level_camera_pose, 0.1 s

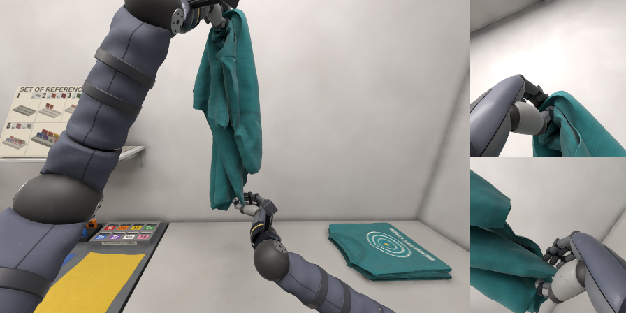R 21 285 494, -67 0 74, 74 0 67, 34, tips 15 23 124, 21 71 125, 4 73 125, -12 71 122, -28 74 110. L -23 -189 481, 33 22 92, -7 97 -21, 0, tips 20 -50 119, 19 -67 127, 3 -59 126, -13 -53 122, -27 -55 109. Base. Head 0 16. Camera 1435, 0 28 96, 100 0 0
R505571374433500574574500567034t500500500i500500500m500500500r500500500l500500500 L494453370533522592493597479000t500500500i500500500m500500500r500500500l500500500 B500500500 E500500

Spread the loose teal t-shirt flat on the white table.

R505571373433500574574500567032t500502501i500499501m500500501r500497499l500497500 Lt500474483i501532487m501513494
